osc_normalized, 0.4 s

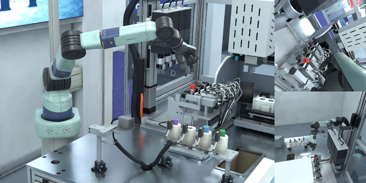R 371 547 292, 22 30 -93, -73 68 4, 33, tips 15 14 124, 15 80 125, 7 43 74, -10 40 66, -21 40 59. Camera 2182 -71 776, -93 20 -29, 21 98 2

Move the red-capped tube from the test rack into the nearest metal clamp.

[0.000, 0.000, 0.000, 0.000, 0.000, 0.000, 0.31, 0.000, 0.000, 0.000, 0.000, 0.000, 0.000, 0.000, 0.000, 0.000, 0.000, 0.000, 0.000, 0.000, 0.000, 0.000]
